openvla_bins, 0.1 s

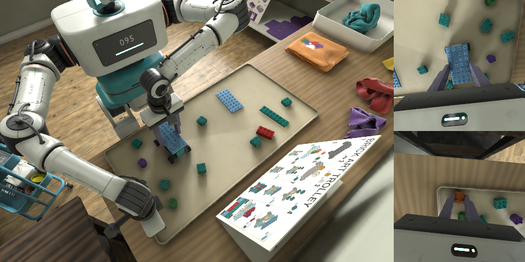R -129 288 698, 4 54 84, -56 -69 47, 30. L -99 16 787, 4 54 84, -78 54 -31, 63. Base. Camera 761, -5 -54 -84

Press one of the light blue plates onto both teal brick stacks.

128 128 128 128 128 128 0 128 131 132 128 128 128 105 128 128 128
